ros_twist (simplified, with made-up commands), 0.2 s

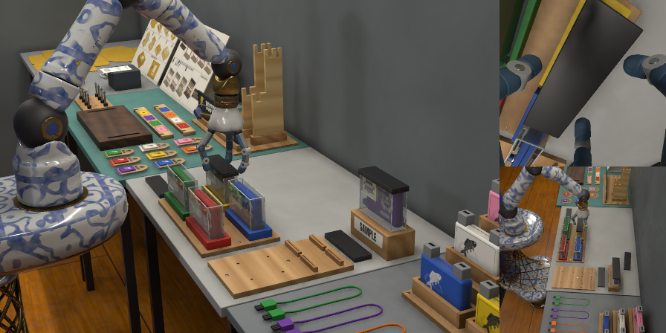R 501 86 110, -7 -1 -100, 100 0 -7, 82, tips 0 -49 146, 42 25 146, -42 24 146. Base. Camera -115 -1612 780, 35 87 -35, 92 -39 -4

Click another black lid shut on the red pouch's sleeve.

twist: {linear: {x: 0.000, y: -0.002, z: 0.017}, angular: {x: 0.00, y: 0.00, z: 0.00}}
gripper: {position: 0.078}
thumb: {thumb_x: 0.000, thumb_y: 0.016, thumb_z: 0.000}
index: {index_x: -0.013, index_y: -0.008, index_z: 0.000}
middle: {middle_x: 0.013, middle_y: -0.011, middle_z: 0.002}
cmd_vel: {linear: {x: 0.000, y: 0.000}, angular: {z: 0.00}}
